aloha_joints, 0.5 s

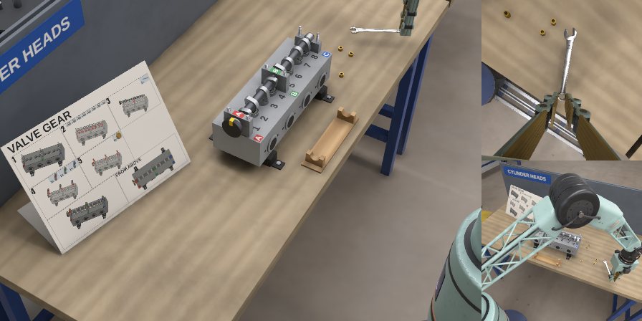R joints 53 47 88 0 44 -80, 551 -702 64, 1 -1 -100, 46 -89 2, 17. Torso joints 120. Camera 59 1106 1438, 35 -58 -74, -86 -51 0
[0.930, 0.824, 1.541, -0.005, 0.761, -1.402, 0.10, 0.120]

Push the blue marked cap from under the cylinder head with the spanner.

[0.859, 0.661, 1.767, 0.003, 0.717, -1.295, 0.00, 0.120]
